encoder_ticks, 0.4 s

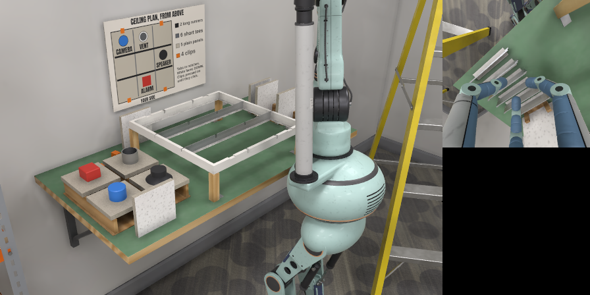R joints 52 14 132 11 31 -83, 209 -276 109, 1 2 -100, 93 36 1, 36, tips 0 -26 147, 23 13 146, -22 13 147. Torso joints 303. Base. Camera -790 1264 891, 63 -62 -47, -70 -72 0
2644,2213,3550,2172,2399,1108,36,0,-26,147,23,13,146,-22,13,147,303,0,0,2048

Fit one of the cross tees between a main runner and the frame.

2701,2316,3496,2181,2357,1269,36,0,-26,147,23,13,146,-22,13,147,303,0,0,2048
